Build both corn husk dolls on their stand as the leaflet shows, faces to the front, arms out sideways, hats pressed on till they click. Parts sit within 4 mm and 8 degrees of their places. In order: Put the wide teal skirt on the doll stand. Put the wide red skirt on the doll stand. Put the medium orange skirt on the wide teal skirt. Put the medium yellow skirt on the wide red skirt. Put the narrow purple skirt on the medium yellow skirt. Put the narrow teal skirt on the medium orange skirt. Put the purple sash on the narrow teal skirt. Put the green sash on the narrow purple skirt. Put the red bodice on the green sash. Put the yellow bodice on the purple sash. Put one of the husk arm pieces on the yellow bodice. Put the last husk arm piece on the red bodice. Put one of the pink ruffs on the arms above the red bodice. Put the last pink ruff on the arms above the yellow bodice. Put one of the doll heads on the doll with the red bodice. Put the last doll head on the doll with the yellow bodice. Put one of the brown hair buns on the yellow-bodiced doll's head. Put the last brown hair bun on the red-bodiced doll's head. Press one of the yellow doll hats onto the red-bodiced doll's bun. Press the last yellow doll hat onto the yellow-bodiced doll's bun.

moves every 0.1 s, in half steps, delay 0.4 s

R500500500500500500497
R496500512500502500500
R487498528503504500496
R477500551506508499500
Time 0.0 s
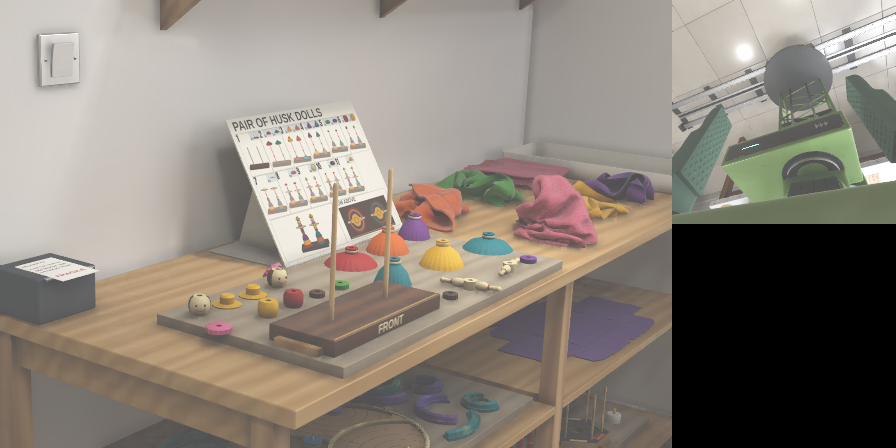C514 R660528606500600500567500574104e713375556

R469502570506512499497
R461508589506516499500
R456516598508516499497
R457522601510516498500
R457528601508516499497
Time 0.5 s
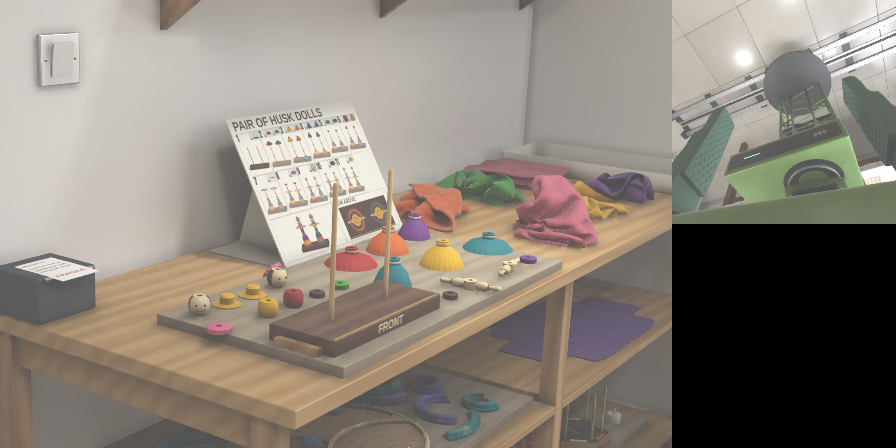C514 R656528613501600502570498571095e710376559

R455534600510516500500
R456536598510516500497
R456538596508516499500
R456542598508516499497
R456544598510516500500
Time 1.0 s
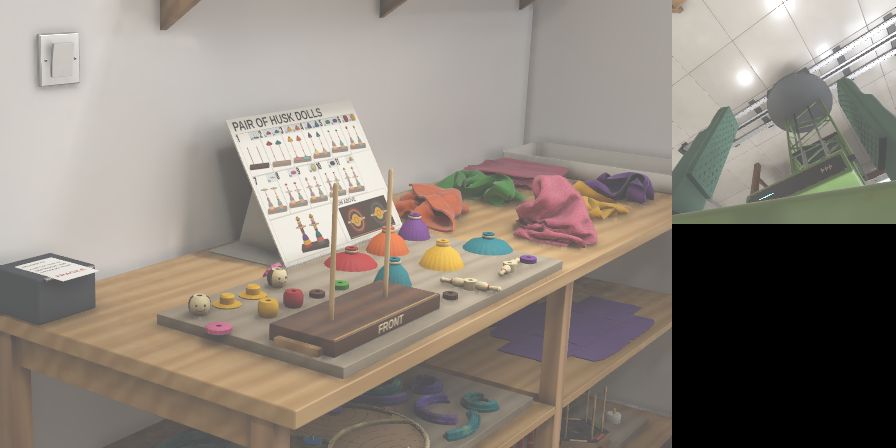C514 R645533640503600508580493559089e694380579

R458542597510516500497
R458542597509514502500
R456544596509514502497
R457546594509516502500
R459546595509514502497
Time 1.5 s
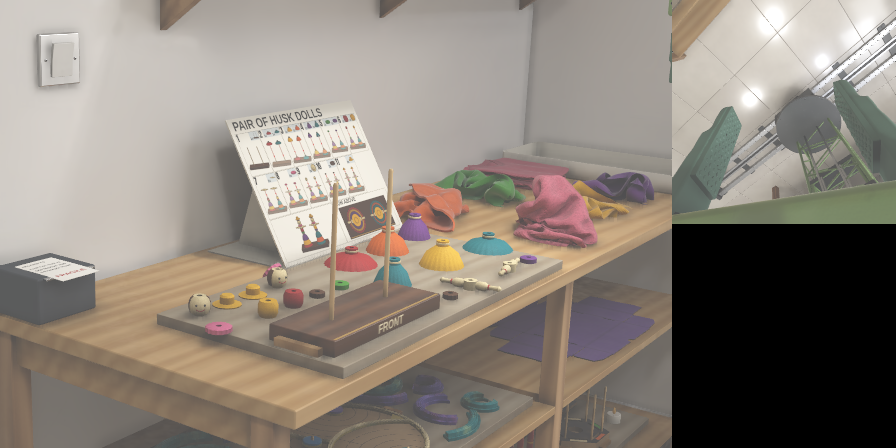C514 R634543663505599514587489547083e677389601

R459546595510514500500
R459548595512514502497
R455550594510514503500
R457550594510514503497
R459550593510514503500
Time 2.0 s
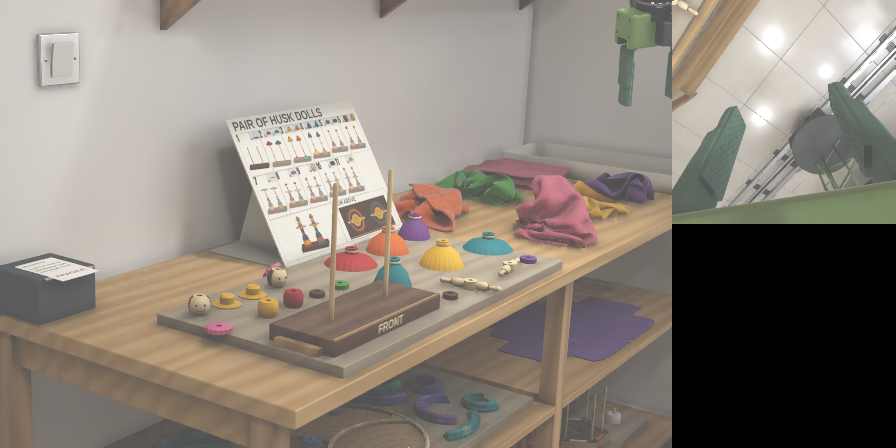C514 R623555689506598520593487534074e663402621

R459550593510514503497
R460552594510514503500
R460554594512514504497
R459554593513512503500
R460554591513512503497
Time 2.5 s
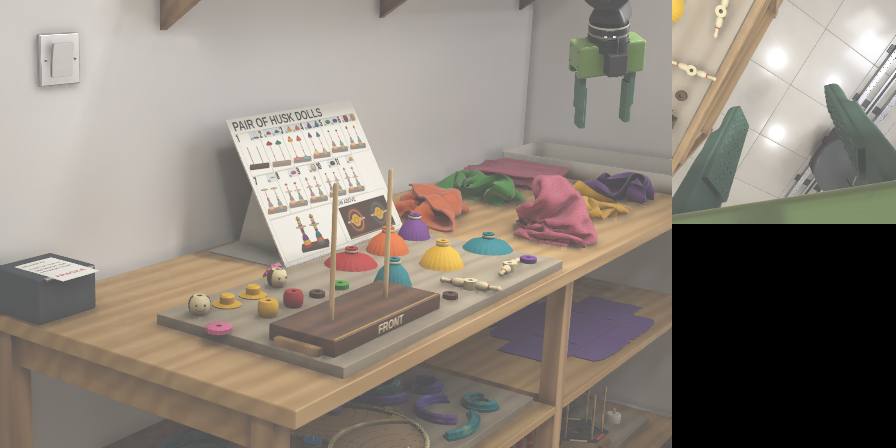C514 R611570716508596527597486518065e651418639

R460556591512512504500
R460556591513512506497
R460558591515512504500
R461558589515512504497
R463560591513512503500
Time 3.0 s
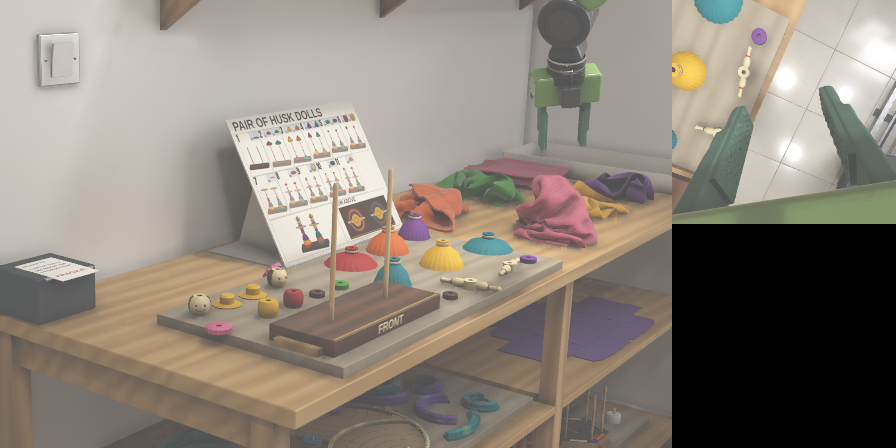C514 R600584741510593535599488505058e641437655

R464560589515512504497
R464562589515512504500
R465562588516512503497
R466566586516512503500
R469574580517512504497
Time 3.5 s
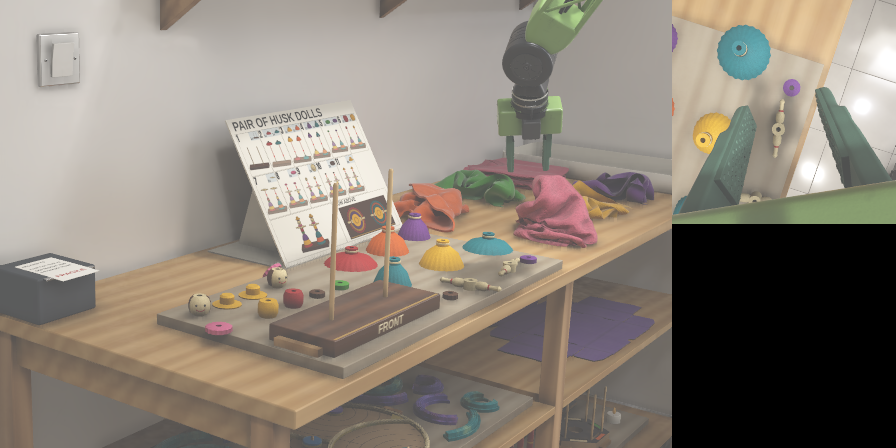C514 R590600766512589543599491492050e633461669

R476574568516510505500
R481570552515508504497
R488558531512508504500
R493544515507506503500
R498524506
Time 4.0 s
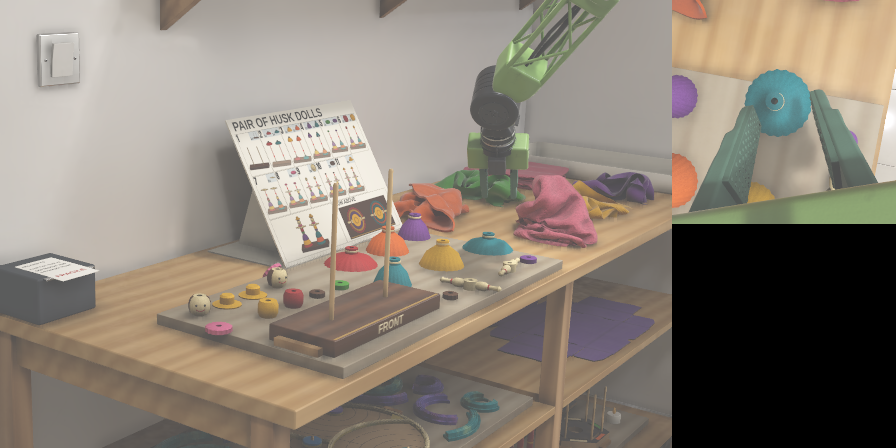C514 R582618788515583553598496479043e626489681

R499510502
hold
hold
R500502500
R503516500
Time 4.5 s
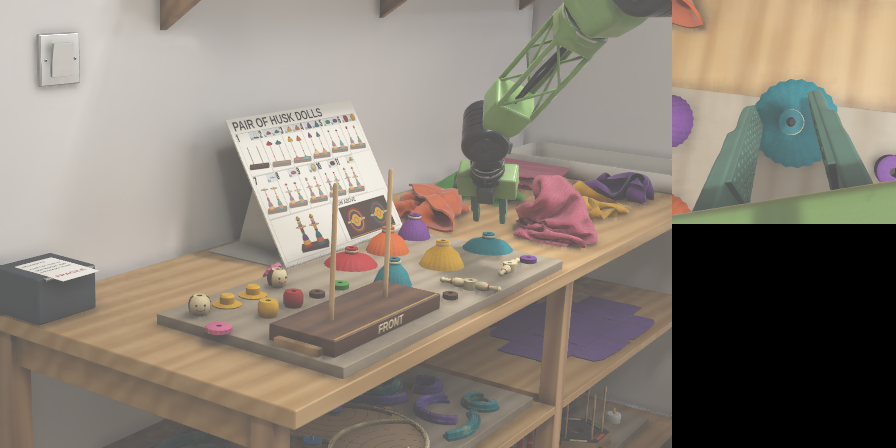C514 R580630794516580558597500474040e623506685

R503530500
R502534501
R500528500
R500516500
R500508500
R500504500
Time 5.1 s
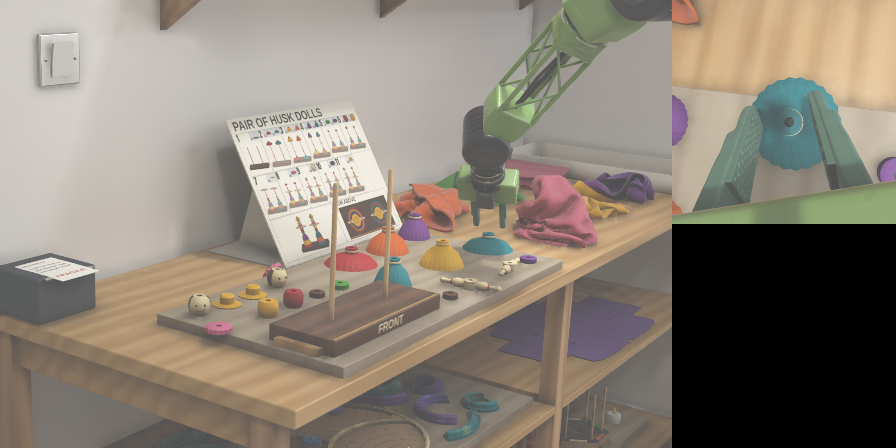C514 R580633794516580558597500474040e622508685

hold
R500500500500500500476
hold
hold
hold
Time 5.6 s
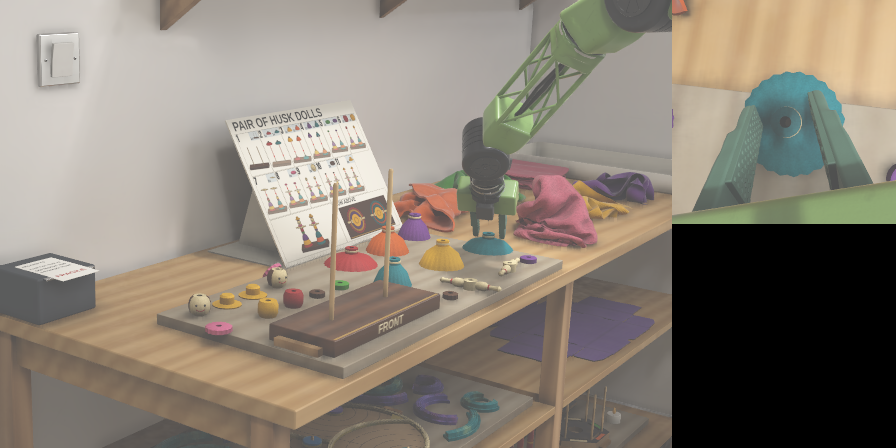C514 R580638794516580558597500474040e622512686

hold
hold
R500500500500500500494
hold
hold
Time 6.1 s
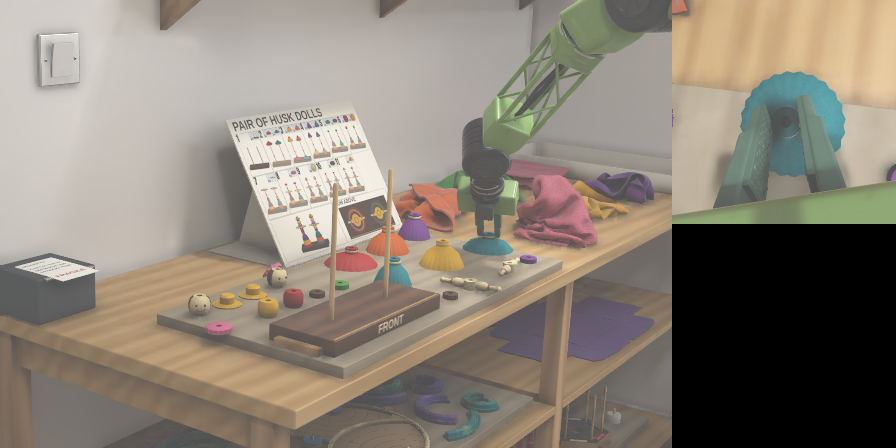C514 R580638794516580558597500474022e622512686

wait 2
R498482499
R497460497500498500500
R490436487500496500500
R485424475500494500500
R476416457500494500500
R468414444498494499500
R462420433498494499500
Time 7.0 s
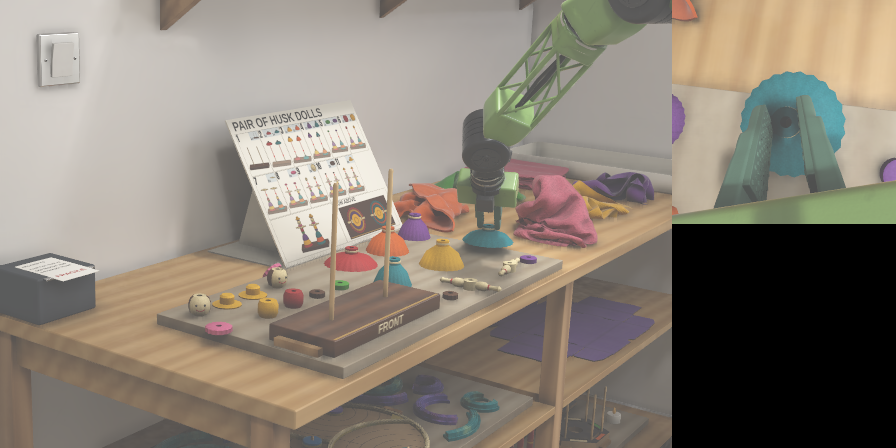C514 R580634794515580558597500475022e622508685

R460426429497496500500
R459428426497496500500
R458430425498494499500
R456434424500494500500
R456436421500494500500
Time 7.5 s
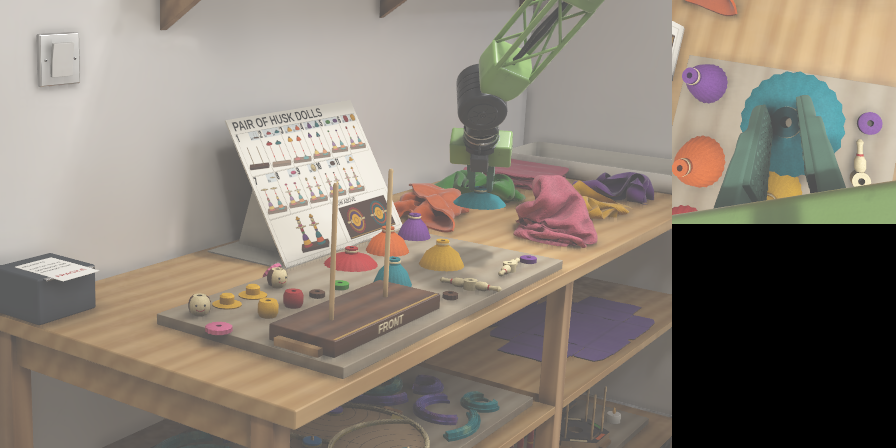C514 R573612782512580559598500480022e620487675

R456440418497494500500
R454444417497494500500
R452448413500494500500
R452454410500494500500
R452458410500492500500
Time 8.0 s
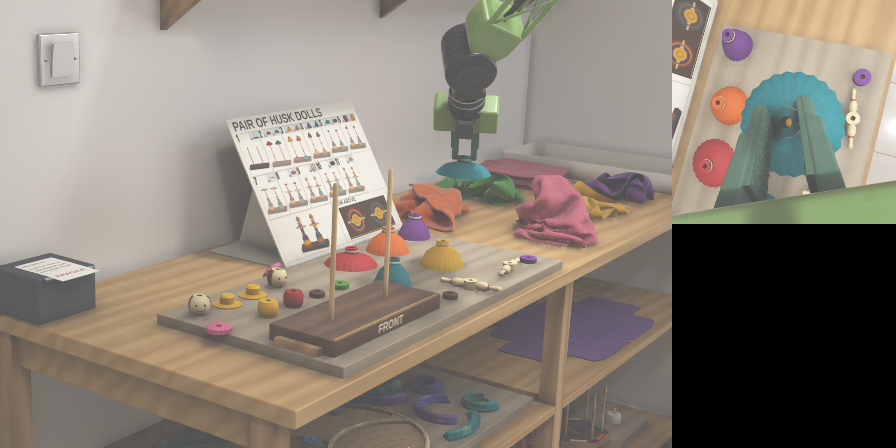C514 R560592759508580559599500486022e616467660

R452462410498492499500
R450468406497494500500
R449474404499494502500
R450480403500492500500
R450486403500492500500
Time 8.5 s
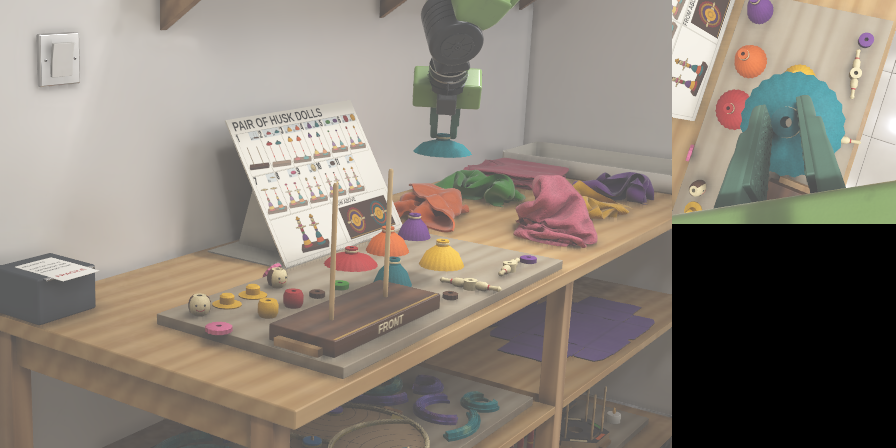C514 R548579735504580559600500493022e612453643

R450490403500492500500
R450498406500492500500
R454504414500492500500
R461508427501490498500
R473514450501492498500
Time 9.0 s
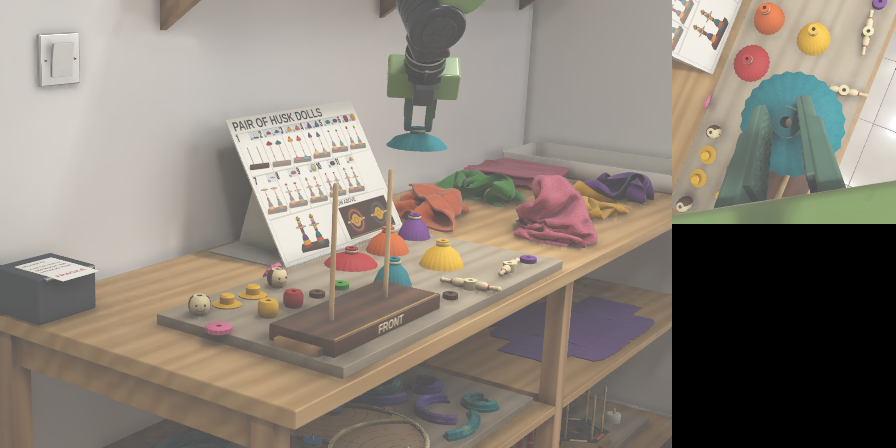C514 R534573709500581559600501500022e606444626

R484516472500494500500
R492512488
R498504496
hold
hold
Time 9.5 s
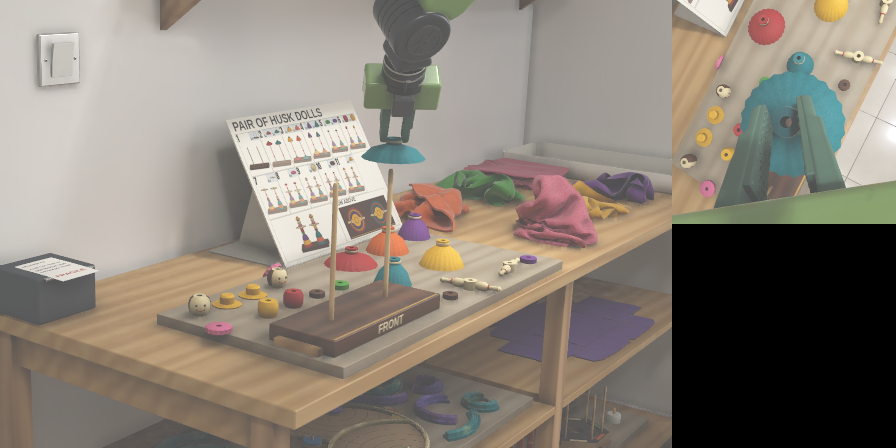C514 R524575690496580560600500507022e600443614

R500508500
R500516500
R500520500
R500520500500498500500
R500524500
R500530500
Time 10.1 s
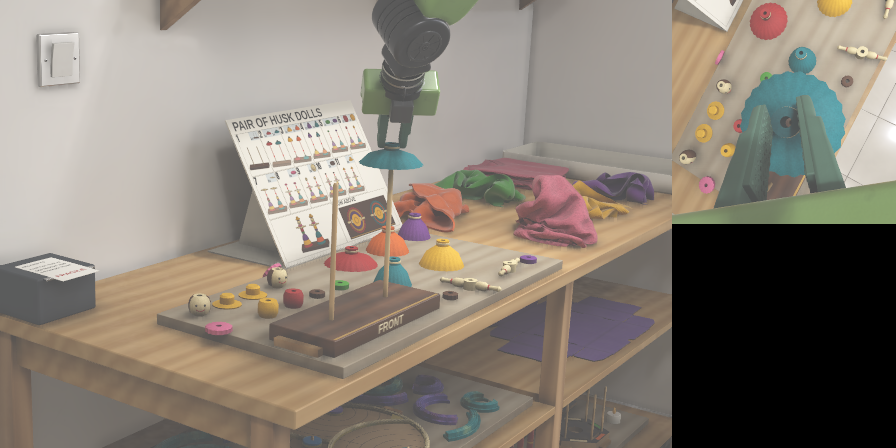C514 R524577689495580560600500508022e599444613

R500540500
R500550500
R500564500
R500572500
R500576500
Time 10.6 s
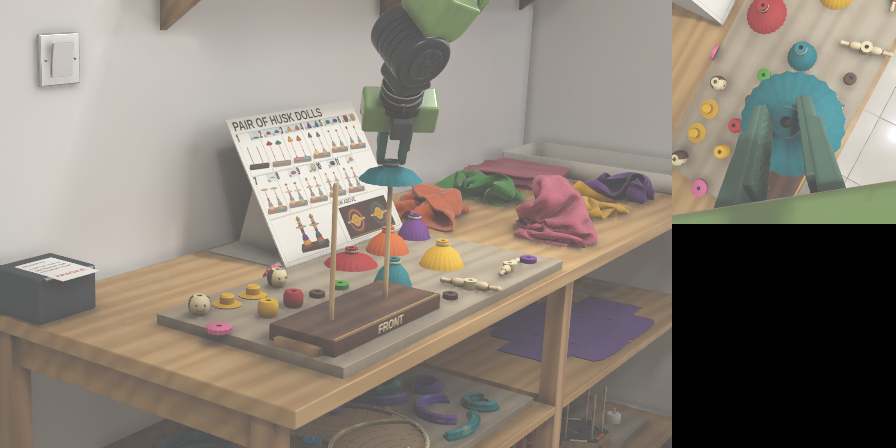C514 R524584689495580560600500509022e597447615

R500580500
R500580500
R500578500
R500572500
R500566500
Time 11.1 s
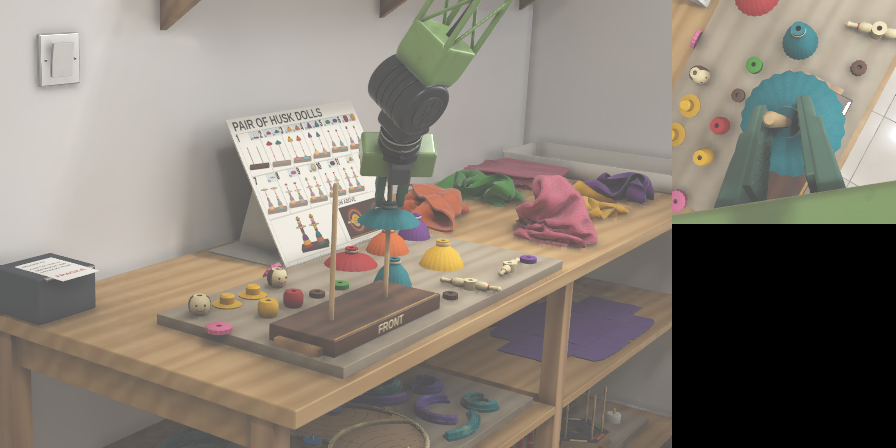C514 R524602689495580560600500509022e590458618

R500556500
R500550500
R500540500
R501530498
R500520500
